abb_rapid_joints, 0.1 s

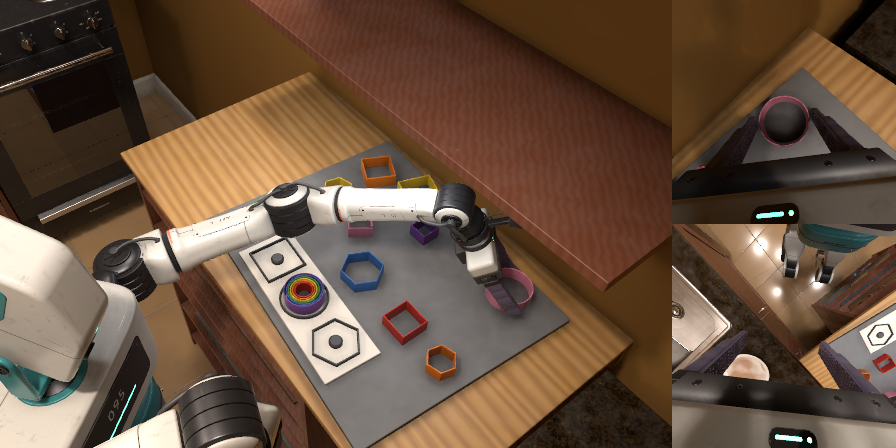R joints 159 9 -139 59 -21 109 -149, 418 -139 1173, 0 0 -100, 0 100 0, 128. L joints 97 37 -75 43 -108 77 15, 729 422 939, 51 8 -85, 16 -99 0, 97. Torso joints 211. Base. Camera 553 -322 1911, -14 64 -75, 98 21 0
T_ROB_R: MoveAbsJ [159.0,8.7,-138.6,59.3,-21.2,108.6,-149.2], vmax, fine, tool0;
T_ROB_R: g_MoveTo 128.0;
T_ROB_L: MoveAbsJ [97.3,36.6,-75.4,43.1,-107.9,76.8,14.6], vmax, fine, tool0;
T_ROB_L: g_MoveTo 96.8;
Set_torso [211.3];
Set_base [0.0,0.0,0.0];

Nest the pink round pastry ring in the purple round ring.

T_ROB_L: MoveAbsJ [97.4,36.5,-75.4,43.1,-107.9,76.8,14.6], vmax, fine, tool0;
T_ROB_L: g_MoveTo 83.8;
Set_base [-0.1,0.0,0.0];
